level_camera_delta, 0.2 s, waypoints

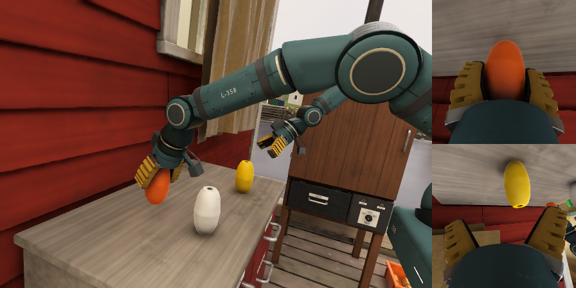R 194 188 878, -71 70 -9, 12 0 -99, 87. L -116 232 601, -32 90 29, -68 0 -73, 55. Camera 335, 3 21 98, 99 -13 0

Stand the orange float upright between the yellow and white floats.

R500500500 L541476522500500500490
